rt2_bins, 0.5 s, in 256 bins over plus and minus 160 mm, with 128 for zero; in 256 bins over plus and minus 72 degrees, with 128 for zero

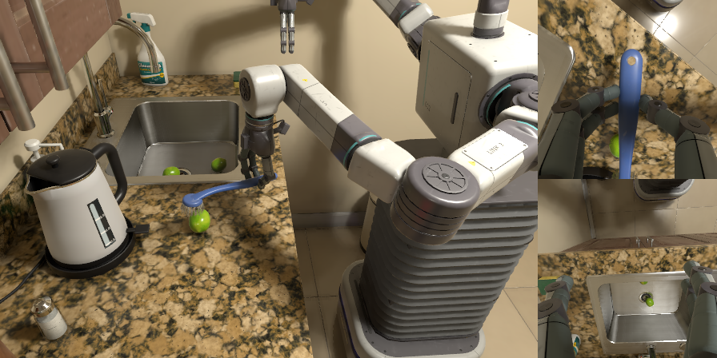R 489 -318 260, 0 0 -100, 0 100 0, 126, tips 0 -75 146, 12 74 147, -12 74 147. L 594 149 84, 5 -4 -100, -52 85 -6, 19, tips 0 20 145, 12 -15 146, -12 -15 146. Camera 611 871 628, -5 -80 -60, -100 6 1

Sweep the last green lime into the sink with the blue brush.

0 128 129 128 128 128 128 0 128 128 128 128 128 128 128 128 128 123 170 128 128 128 122 247 128 128 128 128 128 128 128 128 128
